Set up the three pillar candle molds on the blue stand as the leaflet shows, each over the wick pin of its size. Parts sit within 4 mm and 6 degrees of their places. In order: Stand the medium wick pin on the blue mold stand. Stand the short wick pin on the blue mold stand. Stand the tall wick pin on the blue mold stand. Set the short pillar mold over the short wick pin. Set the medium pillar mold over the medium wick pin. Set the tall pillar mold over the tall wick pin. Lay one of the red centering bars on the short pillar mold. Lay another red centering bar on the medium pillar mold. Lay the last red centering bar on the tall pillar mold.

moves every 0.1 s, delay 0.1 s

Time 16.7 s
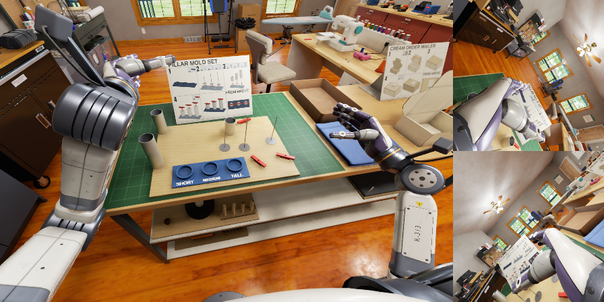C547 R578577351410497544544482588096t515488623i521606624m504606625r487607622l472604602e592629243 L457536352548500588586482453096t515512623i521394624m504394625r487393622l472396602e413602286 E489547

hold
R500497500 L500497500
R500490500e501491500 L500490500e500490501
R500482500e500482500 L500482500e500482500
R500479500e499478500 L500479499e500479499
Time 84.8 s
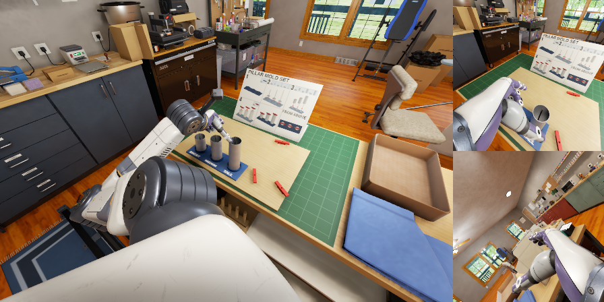C544 R637578182521497598596482479096t515488623i521606624m504606625r487607622l472604602e535630142 L498599379561578515526499403072t515512623i516394624m506456575r490460566l479461560e417606305 E565544

L511497509500499500500
L522496513t500494501i500507501
L535497515500498501500t500495501i500508502m500500499l500500499
L544501512500498502500t501500500i500503500m501500500l500500499e519486548
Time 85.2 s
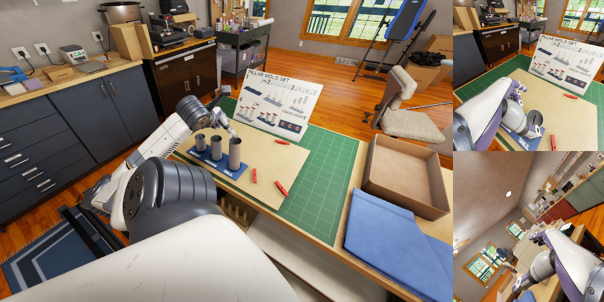C544 R637578182521497598596482479096t515488623i521606624m504606625r487607622l472604602e535630142 L505598383561578516527498404061t515504624i515401625m506456574r490460566l479461560e420605313 E565544

L548506504500498502500t500501500l500501500e521483546
L547511494500497501500t500502500l500500501e522484540
L546515486500497501500i500499500e524483538
L543519480500497501500m499500500
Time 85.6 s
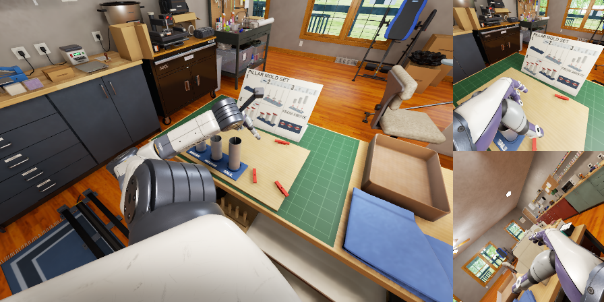C544 R637577182521497598596482479096t515488623i521606624m504606625r487607622l472604602e535630142 L528603383558579518531499405060t515505625i515402625m507456574r490460566l479461560e432597337 E565544

L540523475499497501500
L534526471499497502500
L528529468499497502500
L521531467499497502500
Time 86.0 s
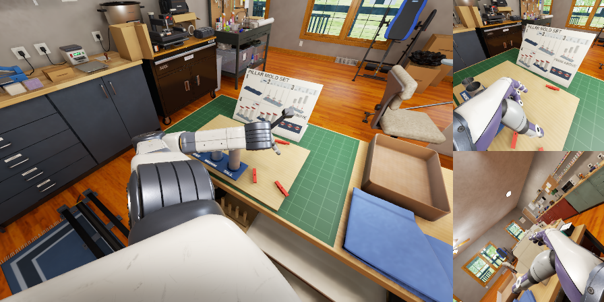C544 R637577182521497598596482479096t515488623i521606624m504606625r487607622l472604602e535630142 L542612373555581521536500407060t515505625i515402625m506456574r490460566l479461560e442592347 E565544

L516533464499497502500
L512535464499498502500
L509536467499498502500
L507534474499498501500e513524484
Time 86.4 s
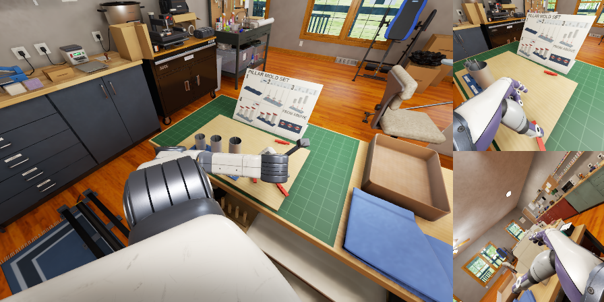C544 R637577182521497598596482479096t515488623i521606624m504606625r487607622l472604602e535630142 L549629356552582523541500409060t515505625i515402625m506456574r490460566l479461560e456608343 E565544

L506528482500498501500e509517487
L504518490e505510491
L502508496e502504496
hold
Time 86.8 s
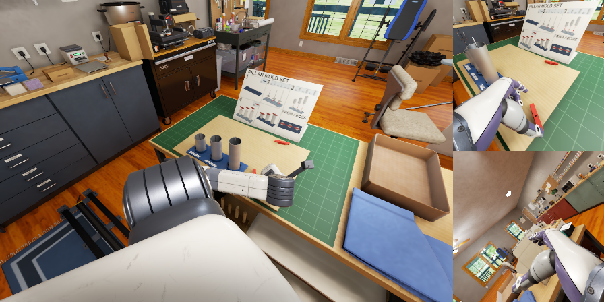C544 R637578182521497598596482479096t515488623i521606624m504606625r487607622l472604602e535630142 L551637351550583524543501409060t515505625i515402625m506456574r490460566l479461560e459613339 E565544

hold
hold
L502509500
L504517500
L505521500
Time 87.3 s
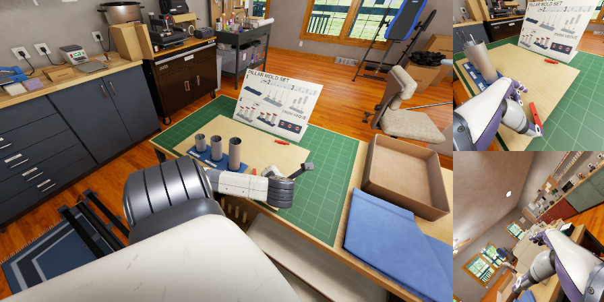C544 R637578182521497598596482479096t515488623i521606624m504606625r487607622l472604602e535630142 L551640351550583524542501409060t515505625i515402625m506456574r490460566l479461560e459613339 E565544

L505522500
L505520500
L504515500e501503498
L502508500
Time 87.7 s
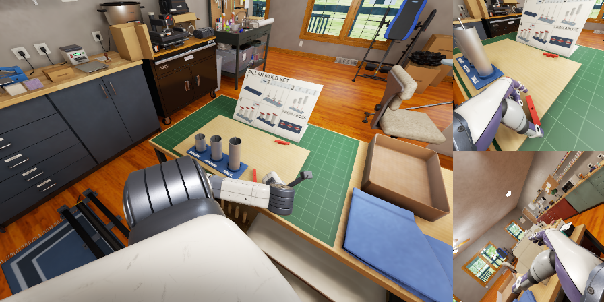C544 R637578182521497598596482479096t515488623i521606624m504606625r487607622l472604602e535630142 L554649351550583524542500409060t515505625i515402625m506456574r490460566l479461560e460617336 E565544

hold
L500500499499501500500
hold
L500500500500500500500
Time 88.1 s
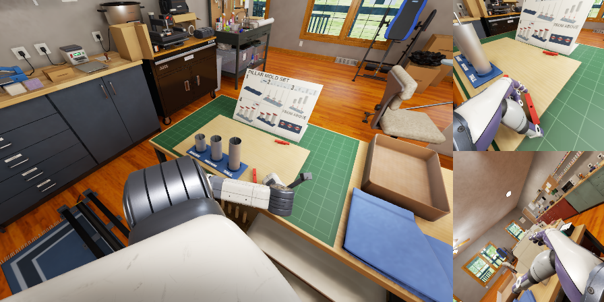C544 R637578182521497598596482479096t515488623i521606624m504606625r487607622l472604602e535630142 L554650351551583523542500409060t515505625i515402625m506456574r490460566l479461560e460616336 E565544

hold
Lt500496500i500505500
hold
Lt500496500i500505500
Lt500497500i500505500
Lt500496500i500505500
Li500505500
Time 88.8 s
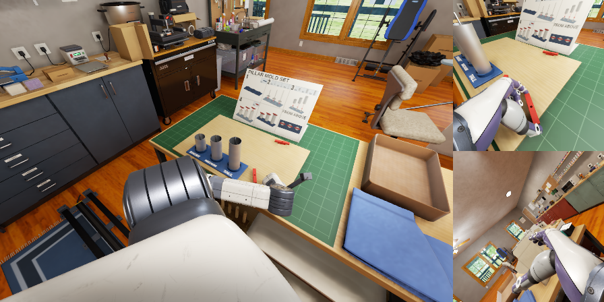C544 R637578182521497598596482479096t515488623i521606624m504606625r487607622l472604602e535630142 L554650351551583523542500409051t515499625i515411625m506456574r490460566l479461560e460616336 E565544

Lt500499500i500502500l500500499
Lt500495501i500506501m500500498r500500498l500500498
L500498500t500492501i500508501m501500497r500500497l501500497
L499489501t500491501r500500497
L497478502i501508500m500500497r500500497l501499497
L493468506500498500500m500500497r500500497e499490511
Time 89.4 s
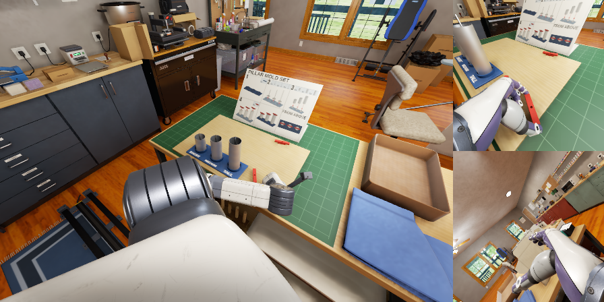C544 R637578182521497598596482479096t515488623i521606624m504606625r487607622l472604602e535630142 L553647351551583523542500409049t515498625i515412626m507456571r490460563l479461557e460615337 E565544

L488461512500497500500m500500497r500500497l501500498e497485514
L486456518500496500500m500500497r500500497l500500498e497483516
L487456521500495500500e499483515
L488455523500494500500m500500497r500499497l500500498e502483515
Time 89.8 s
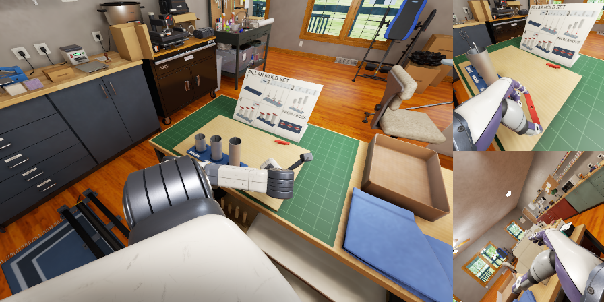C544 R637578182521497598596482479096t515488623i521606624m504606625r487607622l472604602e535630142 L548629357550583526547500411049t515498625i515412626m506456567r490460559l479460554e459608344 E565544

L489457524500494500500e503484514
L487459525500494500500m500500497l500499498e498471521
L482461526500494500500e489453526
L475465528500494500500t501492500m500499498r499499499e477450520
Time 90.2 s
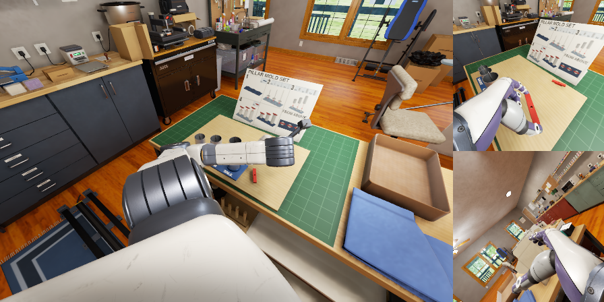C544 R637578182521497598596482479096t515488623i521606624m504606625r487607622l472604602e535630142 L542610368547583530554500416049t515498625i515412626m506456564r491459557l479460552e457595353 E565544

L470471528500494500500e470459509
L466479525500494501500
L464486523500494501500r500498499l500499499e470499487
L460492523500494500500e471517477
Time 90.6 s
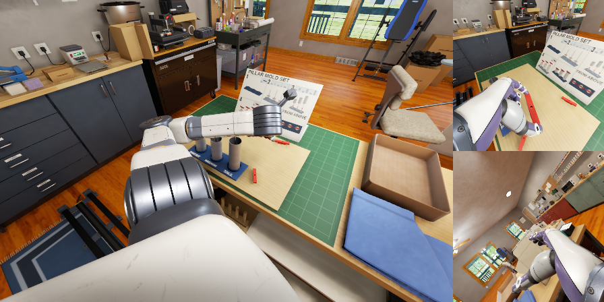C544 R637578182521497598596482479096t515488623i521606624m504606625r487607622l472604602e535630142 L529599380544583534561500421050t515498625i515412626m506455563r490458556l478459552e444585352 E565544

L456496523501494500500e472527470
L452499521501493500500e474527467
L451500518501493500500e476522467
L451503517501493500500e478519467
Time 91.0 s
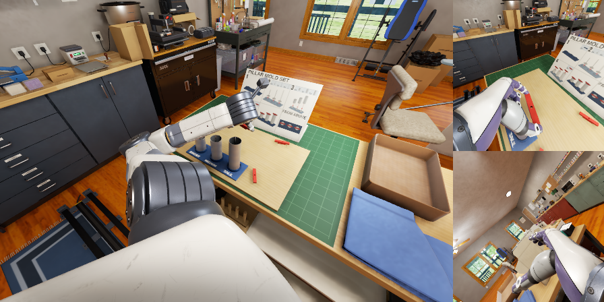C544 R637578182521497598596482479096t515488623i521606624m504606625r487607622l472604602e535630142 L508597389541583537568499427050t516498625i515412626m506455563r490457556l478458551e432596337 E565544

L453506516501492500500e481516468
L454512517500493500500e483514468
L456517518500494501500e484512469
L459522520501494501500e487510472
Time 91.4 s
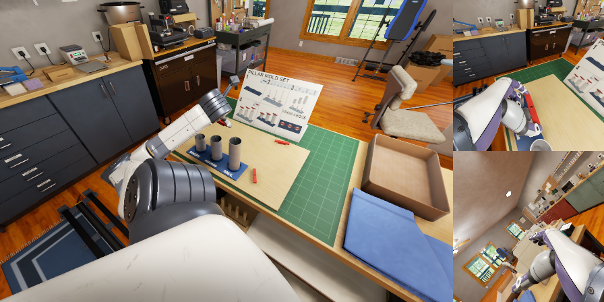C544 R637578182521497598596482479096t515488623i521606624m504606625r487607622l472604602e535630142 L490600396538583541575499433050t516498625i515412626m506455563r490457556l478458551e426601327 E565544

L462527521501494500500e490509474
L467529520501495500500e497514477
L471530519500496500500
L479527515500497500500
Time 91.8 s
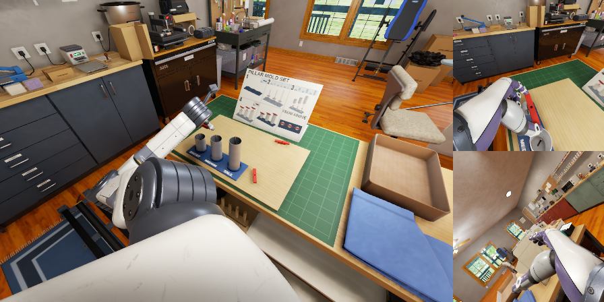C544 R637577182521497598596482479096t515488623i521606624m504606625r487607622l472604602e535630142 L471613406533583544580500440050t516498625i515412626m506455563r490457556l478458551e422607314 E565544

L488523508
L496514503
hold
hold
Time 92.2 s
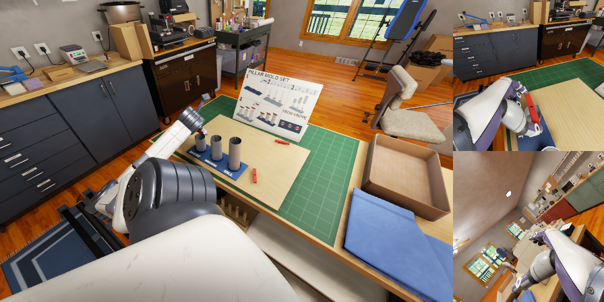C544 R637577182521497598596482479096t515488623i521606624m504606625r487607622l472604602e535630142 L466621409533583545581500441050t516498625i515412626m506455563r490457556l478458551e422609311 E565544

L500501501500499500500
L499503501
L500506501500499501500
L500508500
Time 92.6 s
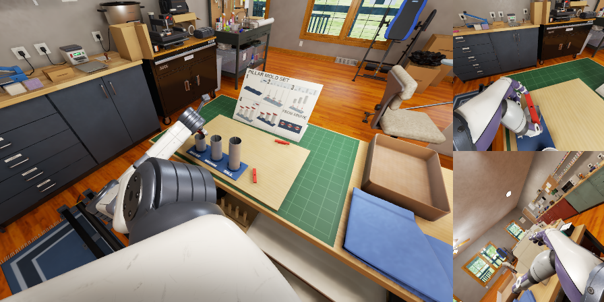C544 R637577182521497598596482479096t515488623i521606624m504606625r487607622l472604602e535630142 L466621410532583545582500442050t516498625i515412626m506455563r490457556l478458551e422609311 E565544

L501509500
L500509500e499500497
L500510500e498499497
L500510500
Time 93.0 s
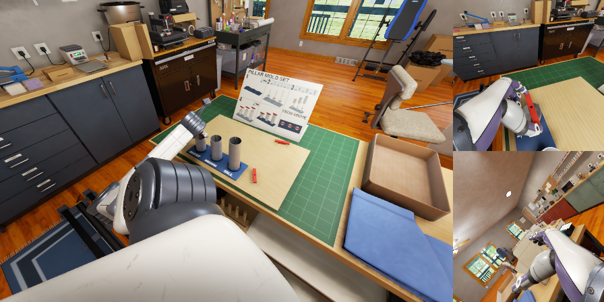C544 R637578182521497598596482479096t515488623i521606624m504606625r487607622l472604602e535630142 L466626410531583546582501443050t516498625i515412626m506455563r490457556l478458551e422610310 E565544

L500509500
L500508500
L500505500
L500502500
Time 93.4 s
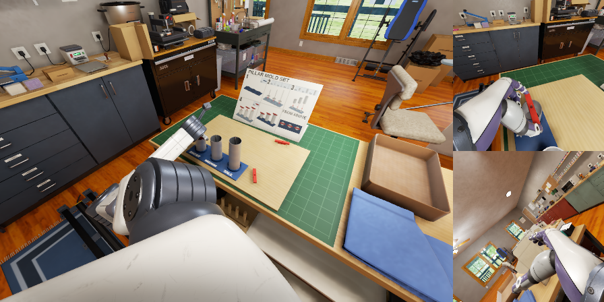C544 R637578182521497598596482479096t515488623i521606624m504606625r487607622l472604602e535630142 L466629410531583545582501443050t516498625i515412626m506455563r490457556l478458551e423611309 E565544

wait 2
Lt500496500i500504500
Lt499500500i500501500
Lt500502500i500498500
Lt500504500i500496500
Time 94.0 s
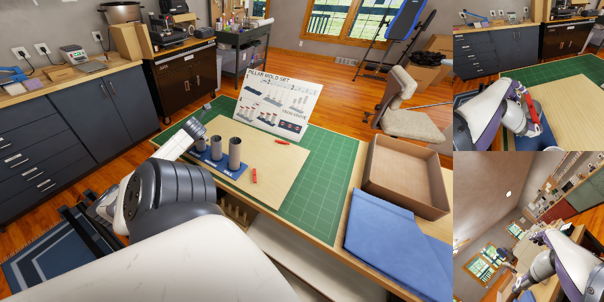C544 R637578182521497598596482479096t515488623i521606624m504606625r487607622l472604602e535630142 L466630410531583545582501443052t515500624i515411626m506455563r490457556l478458551e423611308 E565544

Lt500504500i500495500
Lt500502500i500495500m500501502r500501502l500501501
Li500496500m500501506r500502504l500502504
Lm500502507r500504505l501503504
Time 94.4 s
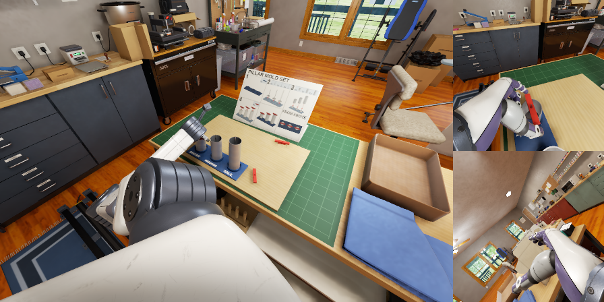C544 R637578182521497598596482479096t515488623i521606624m504606625r487607622l472604602e535630142 L466630410531583545582501443058t515503624i515404626m506456565r490458558l478459552e423611308 E565544

L500495500m500501507r500502506l501501505
L500487500m500500505r500500504
L500478500m500499504r500499503l500500502
L500472500r500500502l500500502e497492510
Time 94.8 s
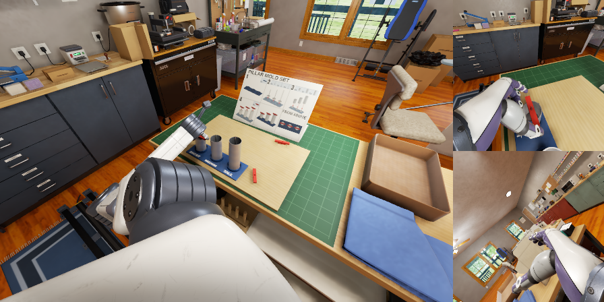C544 R637578182521497598596482479096t515488623i521606624m504606625r487607622l472604602e535630142 L466625410531583546582501443058t515503624i515404626m506457573r490459563l478461557e423610310 E565544

L507470502500499499500r500500502e501491517
L518472506500498499500r500500502l501500502e508492527
L531480512501497500500e516492535
L541495516501497500500e522493537
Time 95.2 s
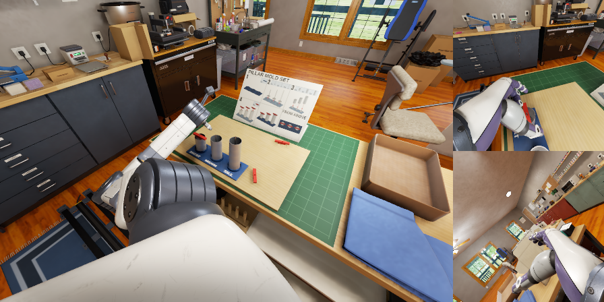C544 R637577182521497598596482479096t515488623i521606624m504606625r487607622l472604602e535630142 L474613412531583547583500445058t515503624i515404626m506456574r490460566l479461559e426606321 E565544

L546504518501497499500e525493537
L548508518501496499500e528493536
L547510517501496499500e531493533
L546510516502497499500e533492530
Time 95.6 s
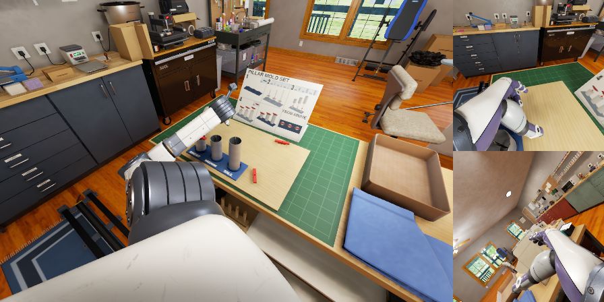C544 R637578182521497598596482479096t515488623i521606624m504606625r487607622l472604602e535630142 L494616420529582550586500450058t515503624i515404626m506456574r490459566l479461559e438603337 E565544

L547510514502496499500e535493528
L548510512501496499500
L548510508501496499500
L549510504501496499500
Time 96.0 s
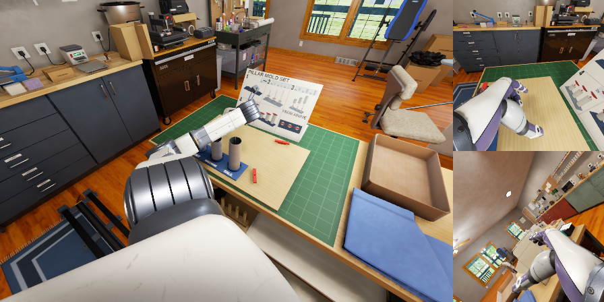C544 R637578182521497598596482479096t515488623i521606624m504606625r487607622l472604602e535630142 L515621426526580554590500456058t515503624i515404626m506456574r490459566l479461559e456602348 E565544

L550510499502497499500
L551510496502497499500
L550510493501497499500
L550510491501497499500e549506496
